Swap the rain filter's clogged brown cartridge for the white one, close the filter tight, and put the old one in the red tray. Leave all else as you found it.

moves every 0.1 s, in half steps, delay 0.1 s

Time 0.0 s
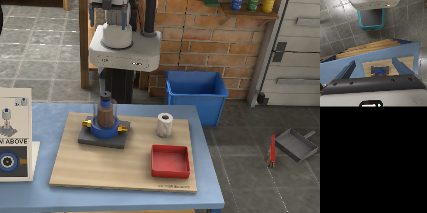C535 R464659601500600500600500496110e466582692

hold
B504500500
B513500500
B525500500
B535500500
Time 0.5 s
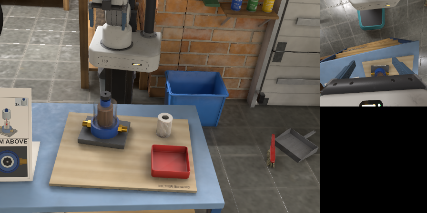C535 R463659596500600500600500496110e466582687

B541500500
B542500499
B538500499
B529500499
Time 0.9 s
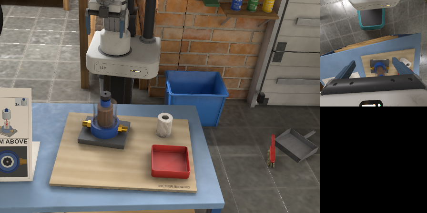C535 R463659579500600501600500496110e466582671

B517500499
hold
hold
hold
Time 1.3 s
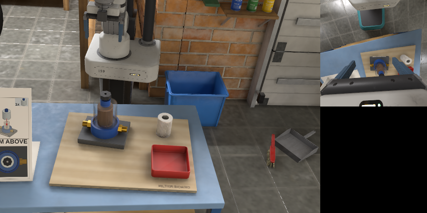C535 R463659576500600500600500496110e465582667

hold
hold
hold
hold
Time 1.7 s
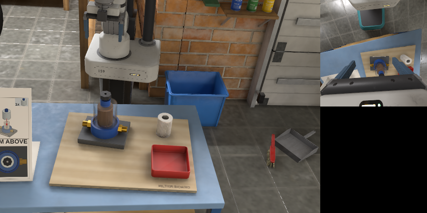C535 R463659575500600500600500496110e465582667

R501502497500506500460 B500500500
R504508483500532500460
R506516465500562500460
R508524448500588500460
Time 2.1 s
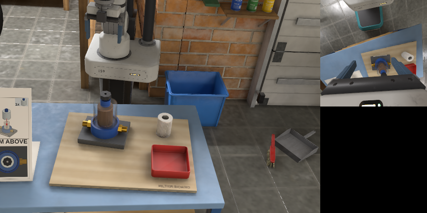C535 R463660572500600500597500475096e465582663

R509528441500604500460
R510528439499610498500
R510530439499610498500
R510528437500610500500
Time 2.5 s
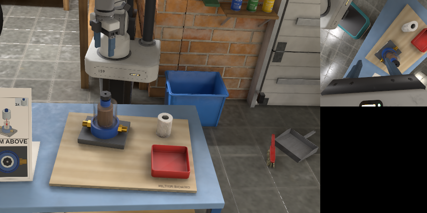C535 R465667558500600501546500411056e465583650

R510528437500612500500
R510530439500612500500
R511530441497612499500
R510528439498610501500
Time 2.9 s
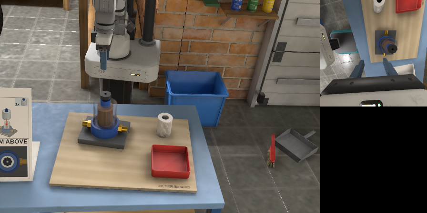C535 R467672547500600501479501402056e466586636

R510528437500610500500
R510530437500610500500
R511528441497608499500
R509524450497594499500
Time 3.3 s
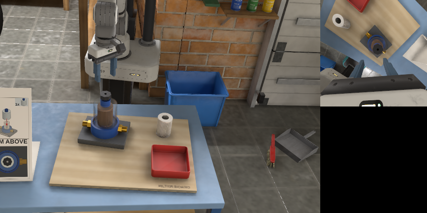C535 R469678535500600500417500444056e467591624

R507518462500572500500
R503510477500542500500
hold
hold
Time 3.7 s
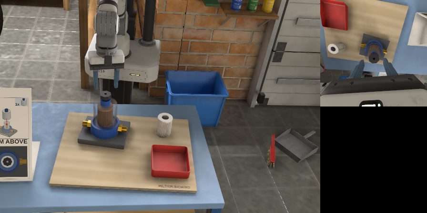C535 R470681529500600500403500476056e467594618

hold
hold
R499514503500500500492
R496530506
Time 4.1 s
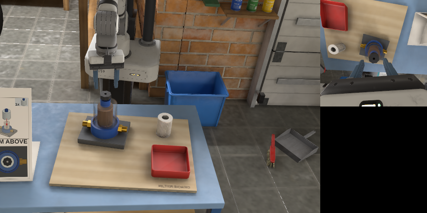C535 R470681530500600500403500475056e467594619

R496544506
R499548503
R501540502
R501528502
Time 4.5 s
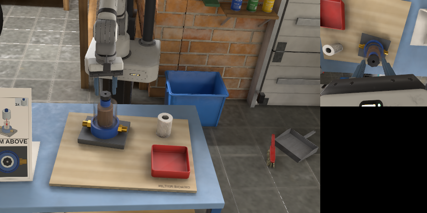C535 R470691530500600500403500476048e467595616

R500512500
R500504500
hold
hold
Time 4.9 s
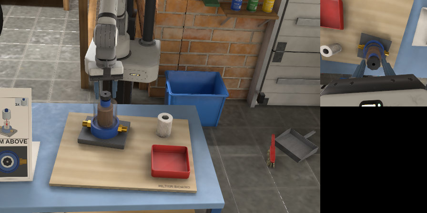C535 R470692530500600500403500475048e467596616

hold
R500498500500500500460
R500500500500500500460
R500500500500500500460
R500500500500500500460
R500498500500500500463
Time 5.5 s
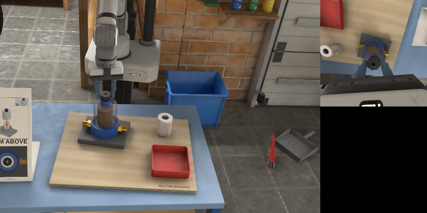C535 R470692530500600500403500475036e467596616

hold
R500498500500472500500
R500498500500424500500
R498498501498388501500
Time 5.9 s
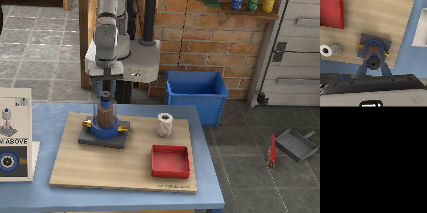C535 R470692530500600500407500463036e467596616

R498498501498374501500
R498498501498372501500
R498498501498372501500
R498498501498372501500
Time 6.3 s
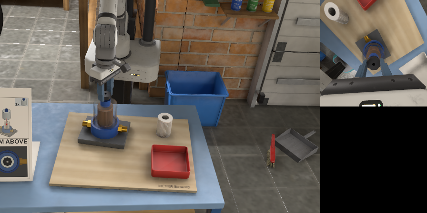C535 R470692530501600500468501405036e467596616

R498498501498372501500
R498498501498372501500
R498498501498372501500
R498498501498372501500
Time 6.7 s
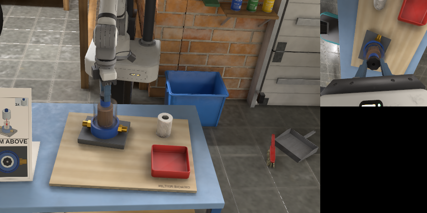C535 R470692530500600501554501416036e467596615

R498498501497370499500
R500498500497370499500
R500498500497372499500
R498498501500372500500
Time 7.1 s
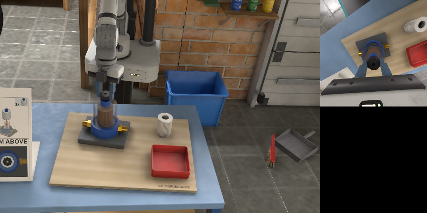C535 R470692530500600500600500490036e467596616

R498498501500372500500
R498498501500372500500
R498498501500372500500
R498498501500372500500
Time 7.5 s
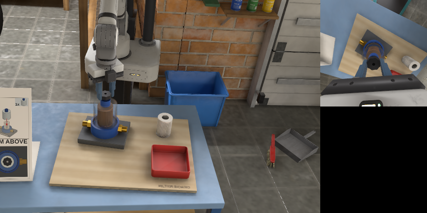C535 R470692530500600500570500572036e467596616

R498498501500372500500
R498498501500372500500
R498498501500370500500
R498498501500370500500
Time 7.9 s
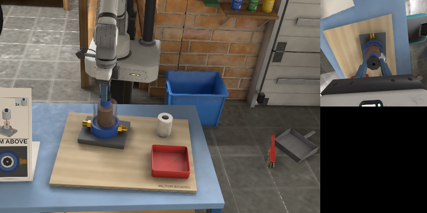C535 R470692530500600500488500599036e467596616

R498498501498372501500
R500498500498372501500
R500498500498372501500
R500498500500398500510
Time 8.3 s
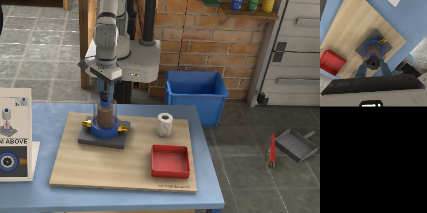C535 R470692530500600500415500552036e467596616

R500498500500446500500
hold
hold
hold
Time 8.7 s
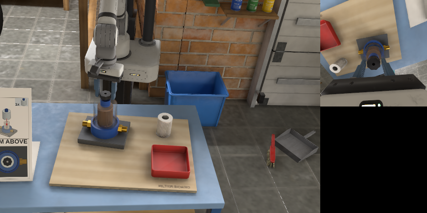C535 R470692530500600500402500520046e467596616

hold
R500500500500550500500
R500500500500600500500
R500500500500626500500
R500500500500628500500
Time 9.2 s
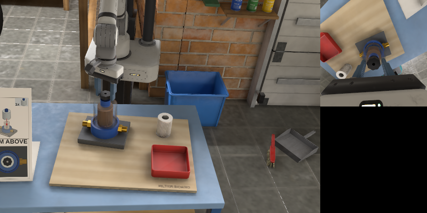C535 R470692530500600500420500559046e467596616

R500500500500628500500
R498500501500628500500
R498500501500628500500
R500500500500628500500
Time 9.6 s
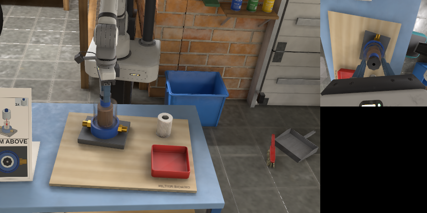C535 R470692530500600500496500600046e467596616

R500500500500628500500
R500500500502628499500
R500498500501628497500
R500500500499628498500
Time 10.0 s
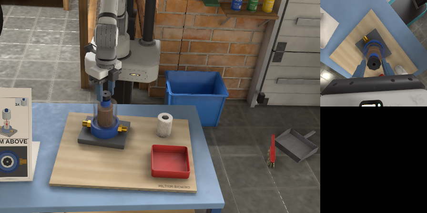C535 R470692530500600500576500565046e467596615

R501500502500630500500
R501500502500630500500
R500498500500628500500
R500498500500628500500
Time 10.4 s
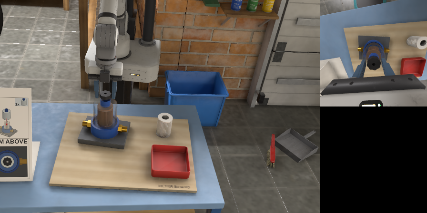C535 R470692530500600500595500470046e467596616

R500500500502628499500
R500500500501628497500
R500500500499628498500
R500498500500620500460
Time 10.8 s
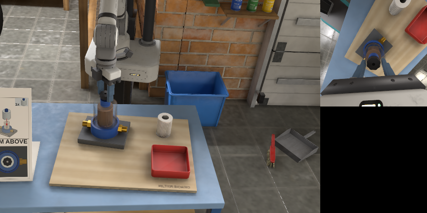C535 R470692530501600500546500411046e467596616

R500500500500578500460
R500500500500532500460
hold
R500498500500500500463
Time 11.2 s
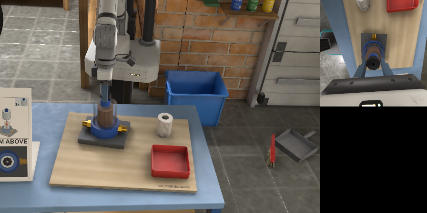C535 R470692530500600500502500400037e467596616

hold
R500498500500492500500
R500498500498450501500
R500498500498404501500
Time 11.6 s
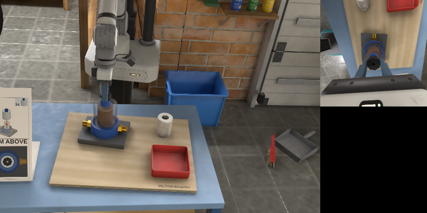C535 R470692530500600500507500400036e467596616

R500498500498378501500
R500498500498372501500
R500498500498372501500
R500498500498372501500
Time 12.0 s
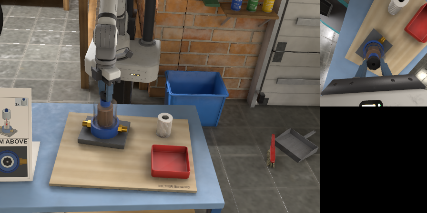C535 R470692530500600501585500447036e467596615

R500498500498372501500
R500498500498370501500
R500498500500370500500
R498498501500372500500
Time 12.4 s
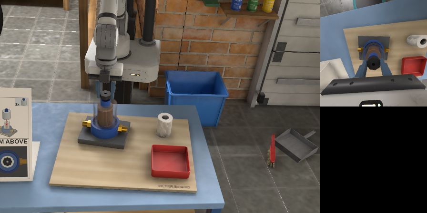C535 R470692530500600500597500523036e467596615

R498498501500372500500
R498498501500372500500
R498498501500372500500
R498498501500372500500
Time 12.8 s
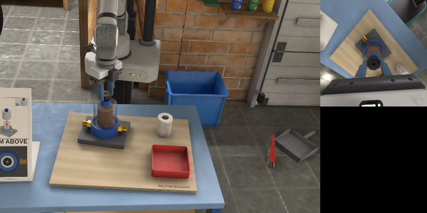C535 R470692530500600500532500595036e467596616

R497498499500370500500
R497498499498370501500
R497498499498372501500
R497498499498372501500
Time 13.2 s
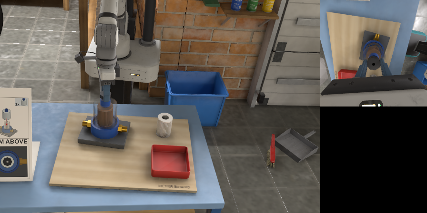C535 R470692530500600500455500589036e467596616

R497498499498372501500
R499498498498380501510
R499498498498422501500
R499498498500468500500
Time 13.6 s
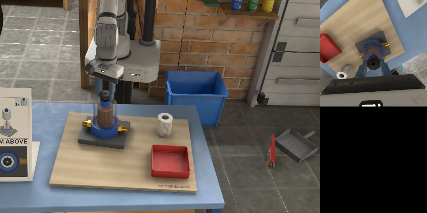C535 R470692530500600500403500526040e467596616

R500500500500494500500
hold
hold
hold
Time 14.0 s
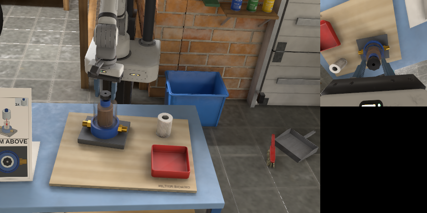C535 R470692530500600500402500519046e467596616

R500498500500550500500
R498498501500600500500
R500500500499626498500
R500500500499628498500
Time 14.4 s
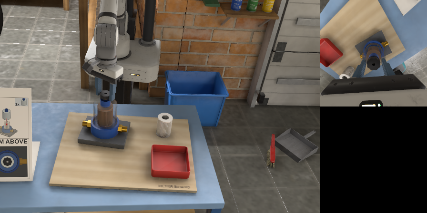C535 R470692530500600500434500575046e467596616

R500500500500628500500
R499500503502628499500
R501500502502628499500
R500500500500630500500
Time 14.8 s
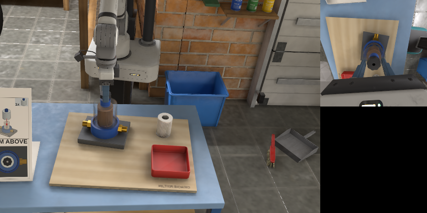C535 R470692530500600500507500600046e467596616

R500498500500628500500
R500500500500628500500
R500498500500628500500
R500500500500628500500
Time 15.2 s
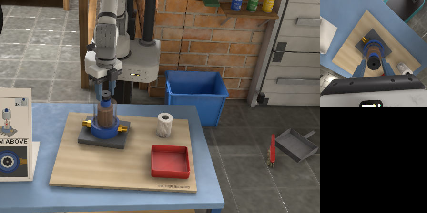C535 R470692530499600500583500556046e467596616

R500500500499628498500
R500500500501628497500
R500500500502630499500
R500500500500630500500
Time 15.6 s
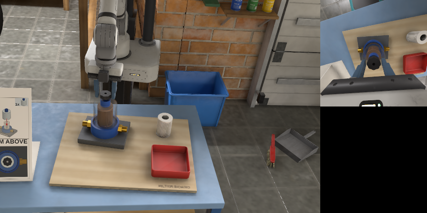C535 R470692530500600501595500470046e467596615

R501500502500628500500
R501498502499628498500
R500498500500628500500
R500500500500620500460
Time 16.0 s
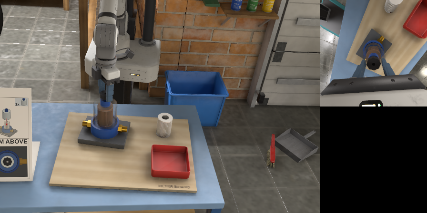C535 R470692530500600500536500407046e467596616

R500500500500578500460
R500500500500532500460
R500498500500506500462
R500498500500492500500
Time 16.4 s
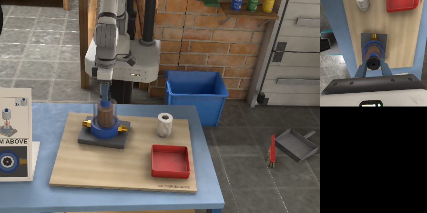C535 R470692530500600500502500400037e467596616

R500498500500450500500
R500498500500404500500
R500498500500378500500
R500498500500372500500
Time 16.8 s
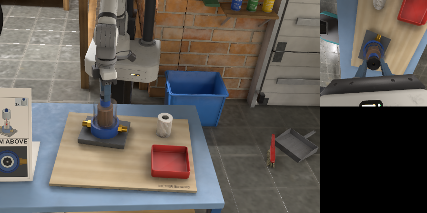C535 R470692530500600500563500422037e467596616

R500498500500370500500
R500498500500370500500
R499498498500372500500
R499498498500372500500
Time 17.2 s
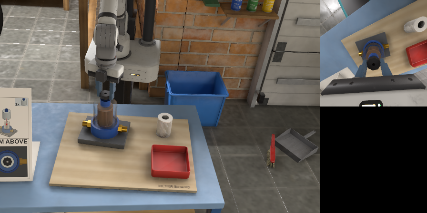C535 R470692530500600501599500490037e467596615

R499498498498372501500
R499498498498372501500
R499498498498372501500
R499498498498372501500
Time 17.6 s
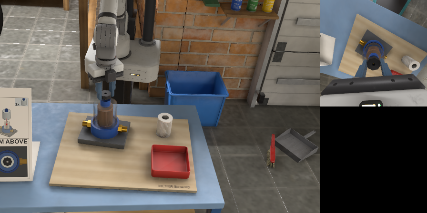C535 R470692530500600501562500579037e467596616

R499498498498370501500
R499498498498370501500
R500498500498372501500
R500498500498372501500
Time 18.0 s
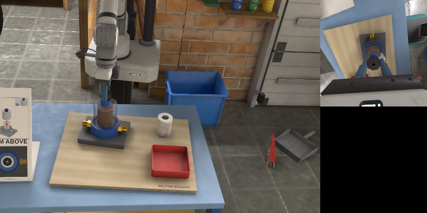C535 R470692530500600500488500599037e467596616

R500498500498372501500
R500498500498372501500
R500498500500372500500
R500498500500380500510
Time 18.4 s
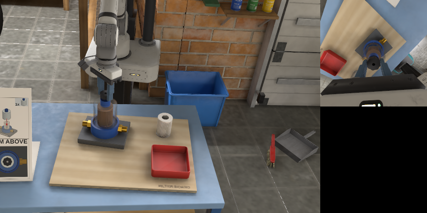C535 R470692530500600500415499552037e467596616

R500498500497420499509
hold
R498500501500494500500
hold
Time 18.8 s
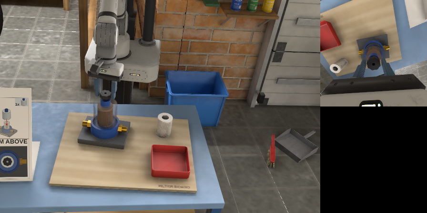C535 R470692530500600500402500519046e467595616

R500500500
hold
hold
hold
R500500500500550500500
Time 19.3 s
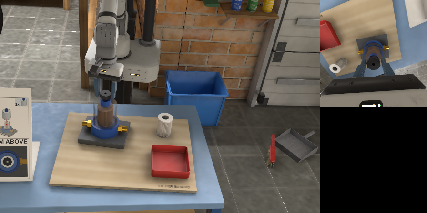C535 R470692530500600500402500519046e467595616

R500500500500600500500
R500500500500626500500
R500500500500628500500
R500500500500628500500
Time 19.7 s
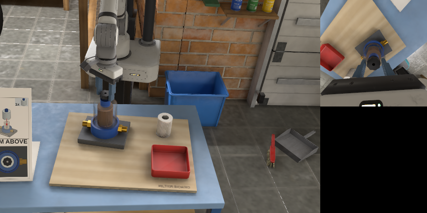C535 R470692530500600500434500575046e467596616

R500498500499628498500
R500498500499628498500
R500498500500630500500
R500500500502630499500
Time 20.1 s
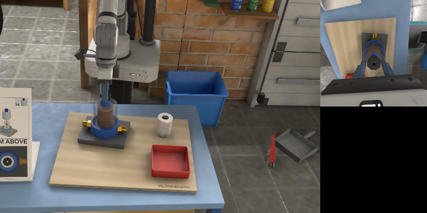C535 R470691530500600500518500598046e467595616

R500500500502628499500
R499500503500628500500
R501500502500628500500
R500500500500628500500
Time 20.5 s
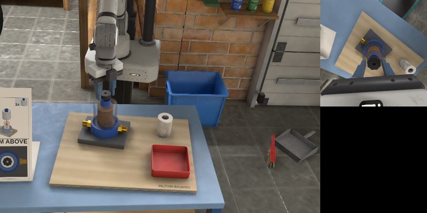C535 R470692530500600500589500546046e467595616

R500500500499628498500
R500500500499628498500
R501498502500628500500
R500498500502628499500
